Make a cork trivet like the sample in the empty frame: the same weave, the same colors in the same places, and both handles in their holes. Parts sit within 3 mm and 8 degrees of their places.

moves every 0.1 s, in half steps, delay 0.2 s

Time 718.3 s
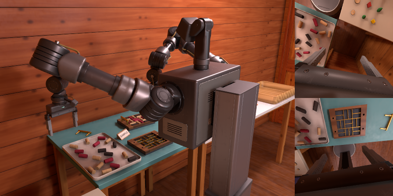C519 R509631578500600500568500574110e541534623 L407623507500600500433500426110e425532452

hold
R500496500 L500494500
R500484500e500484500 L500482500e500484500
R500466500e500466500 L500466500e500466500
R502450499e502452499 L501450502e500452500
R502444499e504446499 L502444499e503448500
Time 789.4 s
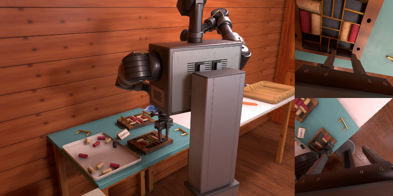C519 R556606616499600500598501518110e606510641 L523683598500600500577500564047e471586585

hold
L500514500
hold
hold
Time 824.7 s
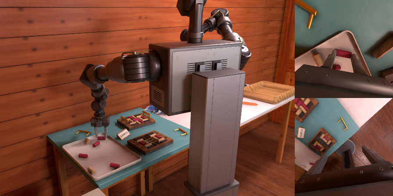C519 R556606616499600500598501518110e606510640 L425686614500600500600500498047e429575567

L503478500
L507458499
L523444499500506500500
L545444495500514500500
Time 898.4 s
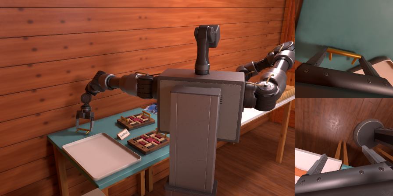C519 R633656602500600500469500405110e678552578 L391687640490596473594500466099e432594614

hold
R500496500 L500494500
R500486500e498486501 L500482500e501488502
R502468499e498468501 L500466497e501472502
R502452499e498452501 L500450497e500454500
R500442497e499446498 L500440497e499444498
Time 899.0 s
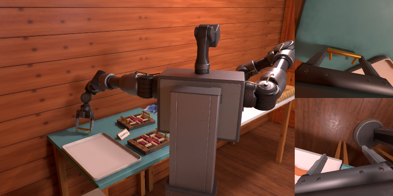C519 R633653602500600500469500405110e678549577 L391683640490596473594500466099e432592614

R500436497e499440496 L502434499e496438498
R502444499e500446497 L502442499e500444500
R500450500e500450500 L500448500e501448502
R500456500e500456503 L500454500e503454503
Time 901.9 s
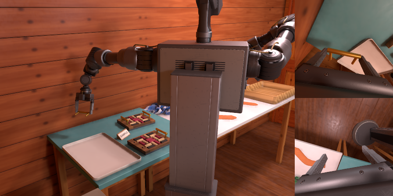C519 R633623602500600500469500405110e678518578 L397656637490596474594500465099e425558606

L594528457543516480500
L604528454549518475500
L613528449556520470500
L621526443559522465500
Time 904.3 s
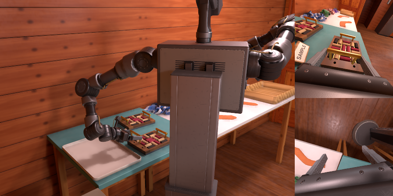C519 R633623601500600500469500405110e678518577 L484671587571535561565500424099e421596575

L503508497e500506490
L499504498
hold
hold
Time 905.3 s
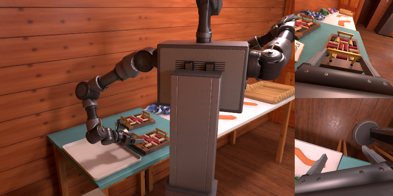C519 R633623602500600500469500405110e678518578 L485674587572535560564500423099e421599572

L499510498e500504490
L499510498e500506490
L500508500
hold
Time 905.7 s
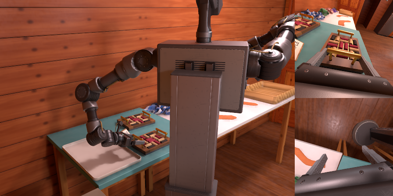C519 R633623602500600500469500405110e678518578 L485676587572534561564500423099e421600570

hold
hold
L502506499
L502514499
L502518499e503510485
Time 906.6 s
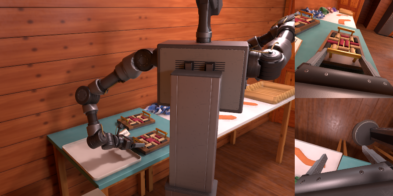C519 R633623601500600500469500405110e678518578 L485680587572534561564500423099e422602567

hold
L500502500
L500500500500500503511
Le493494495
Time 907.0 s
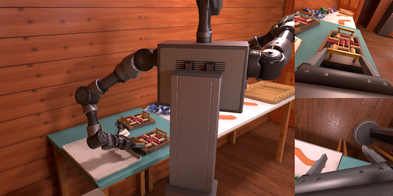C519 R634623601500600500469500405110e678518578 L485680587572534561564500423099e422602567

L500498500
L500498500
L500494500
L500480500
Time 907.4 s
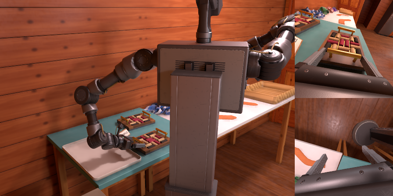C519 R633623602500600500469500405110e678518577 L485680587572534561564500424110e421601566

L499458498e479464496
L495438494e468444493
L487426485e467434494
L474416472e467430498
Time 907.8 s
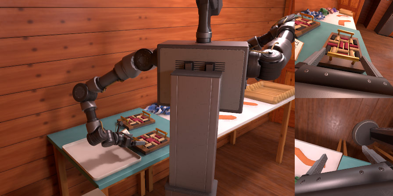C519 R633623602500600500469500405110e678518578 L485673586572535561565500424110e417594566

L463412461e468424493
L458420454e472432484
L461432455e479444484
L467448463e486460486
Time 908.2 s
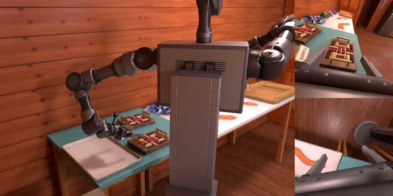C519 R633623602500600500469500405110e678518578 L479657580572535560564500424110e411580565

L476464473e491472489
L487480485
hold
hold
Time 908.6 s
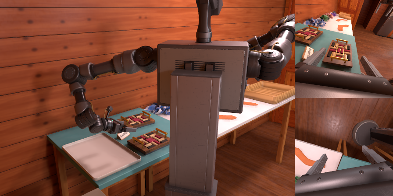C519 R633623601500600500469500405110e678518578 L473649574572535560564500423110e409573563

hold
hold
hold
hold
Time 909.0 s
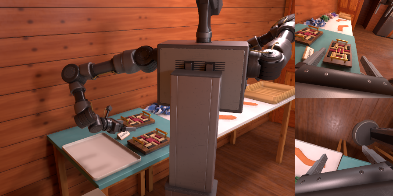C519 R633623602500600500469500405110e678518578 L473648574572534560564500423110e409573563

hold
hold
hold
L500500500
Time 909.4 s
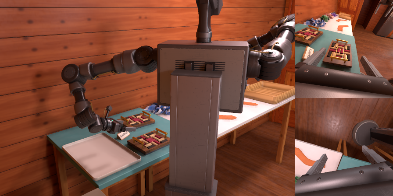C519 R633623602500600500469500405110e678518578 L473648574572534560564500423110e409574563

done
